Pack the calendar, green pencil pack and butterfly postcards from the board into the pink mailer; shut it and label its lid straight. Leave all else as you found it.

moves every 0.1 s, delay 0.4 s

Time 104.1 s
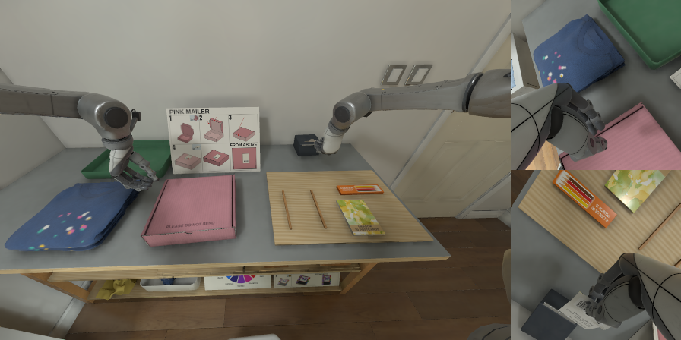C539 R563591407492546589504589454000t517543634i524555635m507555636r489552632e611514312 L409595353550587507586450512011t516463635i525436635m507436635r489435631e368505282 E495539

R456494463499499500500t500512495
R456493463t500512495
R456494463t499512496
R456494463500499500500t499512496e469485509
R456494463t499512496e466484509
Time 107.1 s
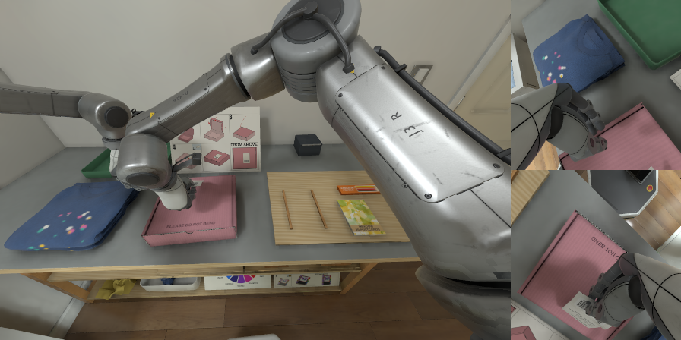C539 R445594345488547588506588453000t517543634i525556635m507555635r489552632e517504320 L410595353550586507586450512011t516463635i525436635m507436635r489435631e369505282 E495539

Rt497512495
Rt497512496
R502501499t497512495 L504499500
R501503499t497512496 L509500502
R501507498t497512495 L518503505500501500500
R501510498500501500500t497512495 L526505508
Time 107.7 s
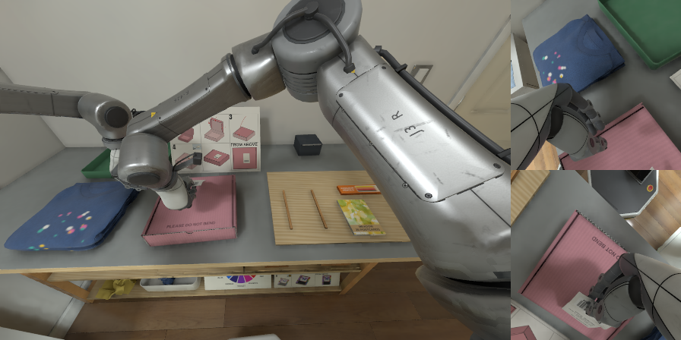C539 R445594346488547588506588453000t517543634i525556635m507555635r489552632e517504320 L410595353550586507586450512011t516463635i525436635m507436635r489435631e369505282 E495539

R501513497t497512495 L532506510500501500500
R501515496498501500500t496512496m499496498 L537507511
R501515494496500500500t496512496 L540509511e527501528
R502514494494500499500t496512496 L541512509e529504529
R502513493494500499500t496512495 L538514508
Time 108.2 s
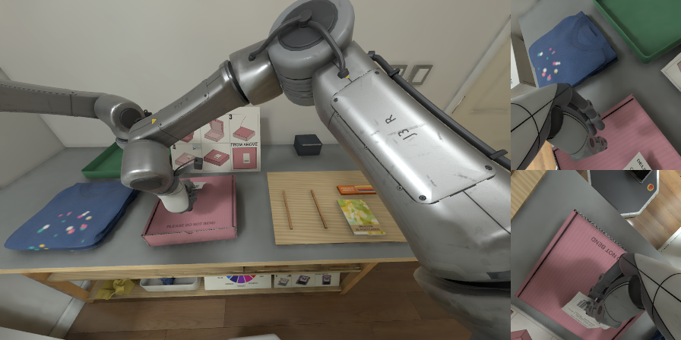C539 R445598345489547588506588453000t517543634i524556635m507555635r489552632e516506321 L419597357550587506586450511011t516463635i525436635m507436635r489435631e374506289 E495539

R501511493493500499500t496512495 L533517506500501500500
R501507495494500500500t496512495 L525517503
R501504496496500500500t496512496 L515516501501500500500
R501502497t496512496 L508513500
Rt496512496 L503510499
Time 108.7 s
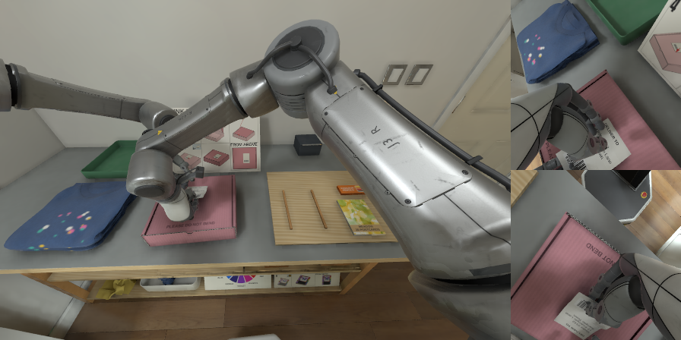C539 R445606342490556583507583445000t517543634i524556635m506555635r489552632e515513324 L439604362550587505586450511011t516463635i525436635m507436635r489435631e387508303 E495539

Rt495512496 L501507499
Rt495512495 L501505499
Rt495512496m500495498
Rt495512496
Rt495512496 Li500497501m500498501
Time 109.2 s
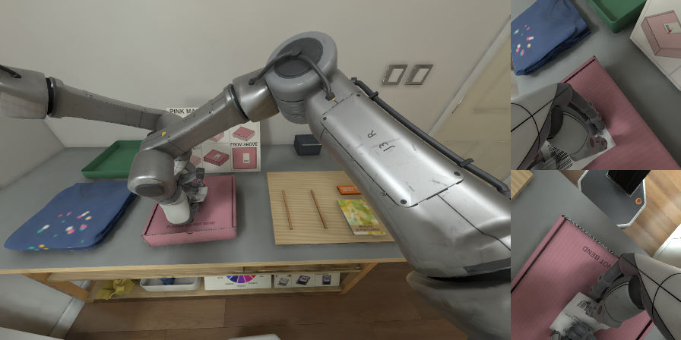C539 R445608341490558581507581442000t517543634i524555635m506555635r489552632e516515325 L443611363550587506586450510010t516463635i525437635m507436635r489435631e390512307 E495539

Rt495512496 Li501496501
Rt495513496 L502502499m500497501
Rt497506498i500497499m500497499 Li501495501
R501498500t500500499i500499500m500499500 Li501495502
Rt500499500i500501500m500501500r500501500 Li501494502m500496502
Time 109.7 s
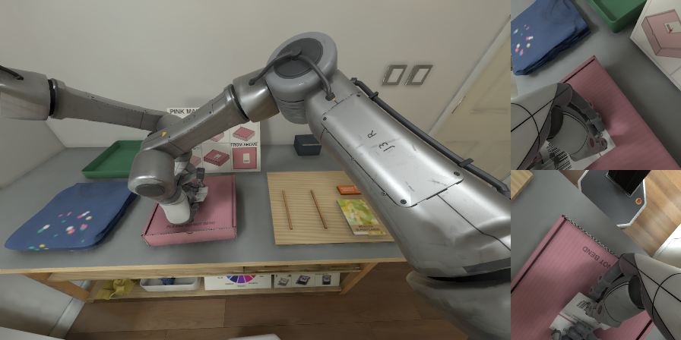C539 R445608341490558581507581442000t517543634i524555635m506555636r489552632e516515325 L443612363549587506586450510009t516463635i524438635m506438635r489435631e390512307 E495539

R501497500
R501497499t500499500i500502500m500502500r500502500
R501496499m500502500r500502500 Li501493502
R502496498t499495500i500505500m500506500r500505500 Lm500496501
R502496495t499492500i500511500m500511500r500511500 Lm500495502
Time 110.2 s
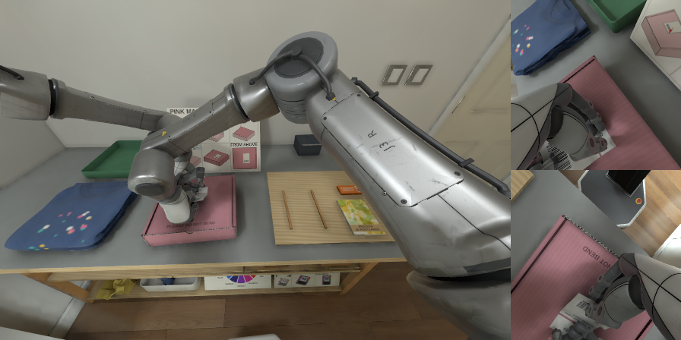C539 R445608342490558581507581442000t517541634i525556635m506556636r489552632e516515325 L443612363549587506586450510010t516463635i525438635m506437635r489435631e390512307 E495539

R502497491t498490500i500515499m500513499r500515501 Li501492503
R502498485t499493500i499513498m500514498r500511500
R502498480t500497500i499509498m500508496r500507500 Li502491503
R503497478499500500500i500503500m500503497r500503499 Li502490502m501495502
R509496482499500499500i501497501m500496500
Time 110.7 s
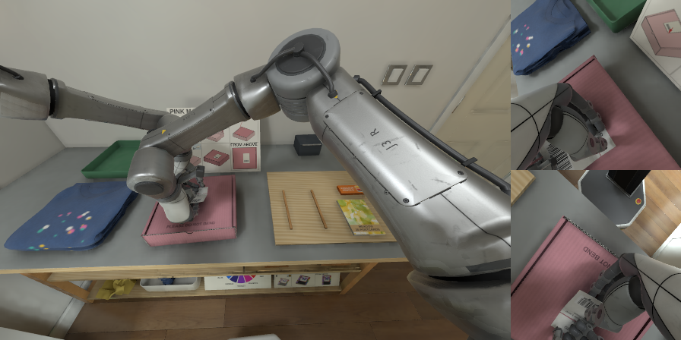C539 R445606341491558581507581442015t516535634i525566636m506567637r489561632e516514325 L443612363549587506586450510010t516463635i524438635m506437635r489435631e390512307 E495539

R519492485499499499500i501494501m500495501 L500503500m501495502
R530486486499498498500i500495501m500495501e520481500 L500499500i502490502
R541481487499498497500 L501491500
R547480489498498495500 L501487494
R550480491498497495500i500499500 L502488483i500498500m500501499
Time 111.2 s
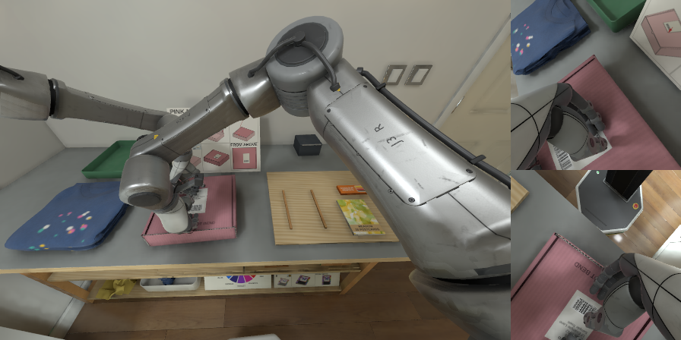C539 R449605332490559580508581442027t515530634i525573635m506573635r489571631e517509323 L443611363550587506586450510010t516463635i525437635m506437635r489435631e390512307 E495539

R551481497498497495500 L503493474i499506499m499504499e496490492
R551484506498496494500 L504499471i498507499m499504499
R551487514498496493500 L504505478i499506499
R551489518499496493500 L502509490m500501499
R552490519499496493500e548494497 L501510498
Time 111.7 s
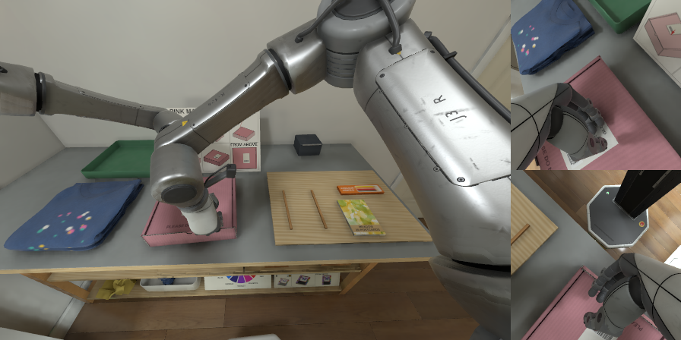C539 R473595327490561578517579440024t515530634i525571635m506571635r489571631e536498323 L443607357550587506586450510015t516463635i526430637m507433636r489435631e389508303 E495539

R552489519499496493500e549495494 L501507499
R552488518499496493500e549498492 L501503498
R551489517499495493500e548500490
R546491516499496493500e541501490 L501496499
R535493513499497495500e531502491 L501490499i500498500
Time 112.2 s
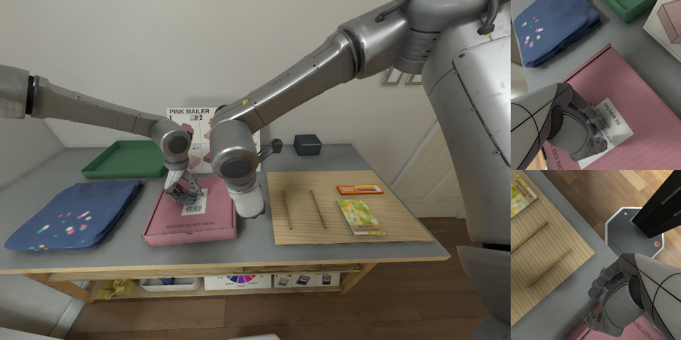C539 R499589336490564576530575441024t515530634i525570635m506571635r489571631e562494322 L444612352550587506586450510011t516464635i525437635m506436635r489435631e388508303 E495539

R523495508499499496500 L501487494
L501489485
L502494478
L502501475
L502506481
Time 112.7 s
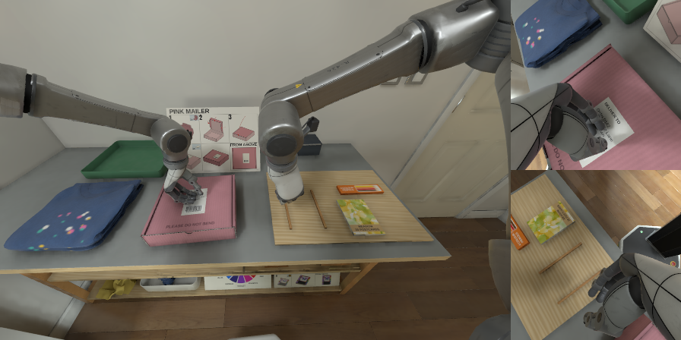C539 R518585343491567574541570441024t515530634i525570635m506571635r489571631e582493317 L444608351550587506586450510011t516463635i525436635m506436635r489435631e387506302 E495539

L502509490
L501509497
L500507499
L500503499e504501504
L501501499
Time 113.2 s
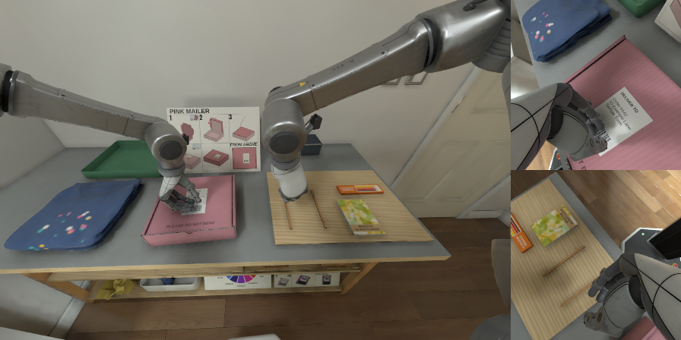C539 R519585344492567574541570441024t515530634i525570635m506571635r489571631e582493318 L445609342550587506586450510011t516463635i525436635m506436635r489435631e385505300 E495539

L501496499
R501500499 L500489499
L500487499
hold
L501497499
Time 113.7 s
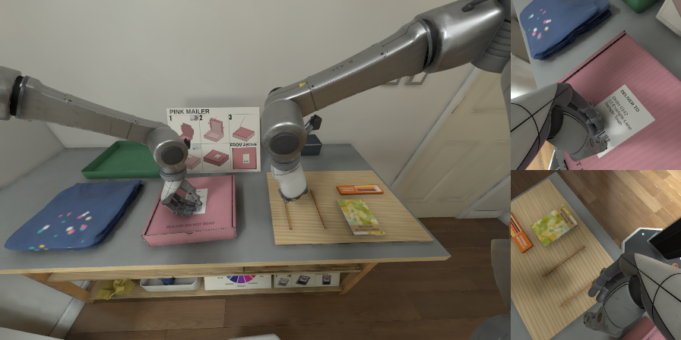C539 R519585344492567574541570441024t515530634i525570635m506571635r489571631e582493318 L445611342550587506586450510011t516463635i525436635m506436635r489435631e386505300 E495539

hold
hold
hold
hold
R500499499
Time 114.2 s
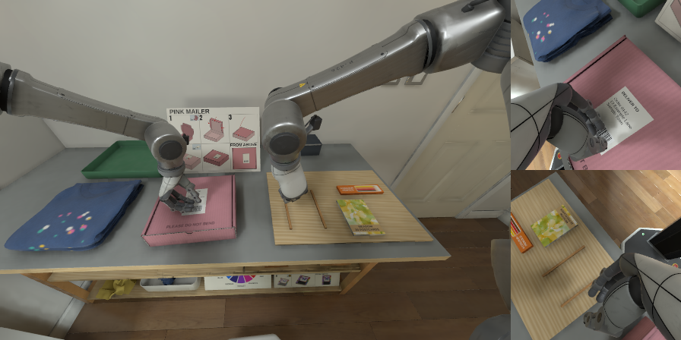C539 R519585344492567574541570441024t515530634i525570635m506571635r489571631e582493318 L445608342550587506586450510011t516463635i525436635m506436635r489435631e385504299 E495539

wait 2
Rt500498500i500502500m500502500r500502500 L495494498t500501499i500499500m500498500r500499500
Rt499495500i500506500m500506500r500506500 L489487497t499504499i500495500m500495500r500495500
Rt499492500i500509500m500509500r500509500 L480479497t499508499i500492500m500492500r500492500
Rt498490500i500510500m500510500r500510500 L472475497t498510500i500490500m500490500r500490500
Rt498489500i500511500m500511500r500510500 L463476498t498511500i500489500m500489500r500489500
Rt498489500i500511500m500511500r500511500 L457480499t498511500i500489500m500489500r500489500e475499470
Rt498489500i500511500m500511500r500511500 L452485501t498511500i500489500m500489500r500489500e476501470
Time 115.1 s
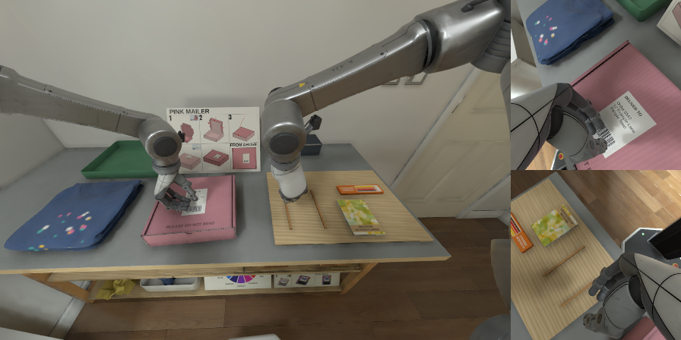C539 R519585344492567574541570441034t514526634i525576635m506576635r489577631e581493318 L440603341550587506586450510020t516467634i525431635m506431635r489431631e381502294 E495539

L450488501t498511500i500489500m500489500r500489500e477505472
L449490502t498511500i500489500m500489500r500489500e475512474
L449491502e476516475
L449491501
L450490501
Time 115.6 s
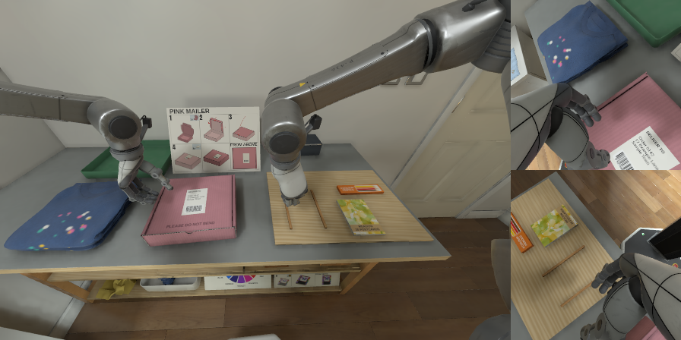C539 R519585344492567574541570441067t512509634i525593635m506593635r489593631e582493318 L418594341550586506586450510054t513484634i525414635m507414635r489413631e367502277 E495539

L453490502
L458491502
L468493501
L480495500
L491497499
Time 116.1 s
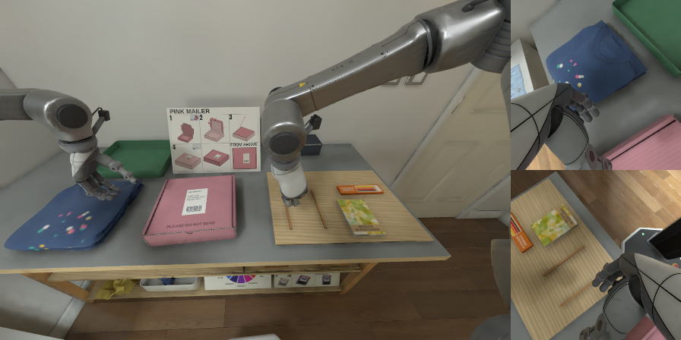C539 R519585344492567574541570441069t512508634i525594635m506594635r489594631e582493318 L393590342550586506586449510069t512492634i525406635m507406635r489406631e358508266 E495539

L498498499
hold
hold
hold
hold
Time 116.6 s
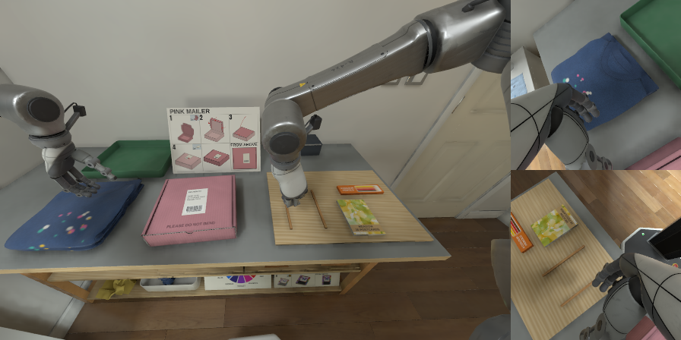C539 R519585344492567574541570441069t512508634i525594635m506594635r489594631e582493318 L380587343550587506586450510069t512492634i525406635m507406635r489406631e355510260 E495539

L502499499
L503499500
hold
hold
hold
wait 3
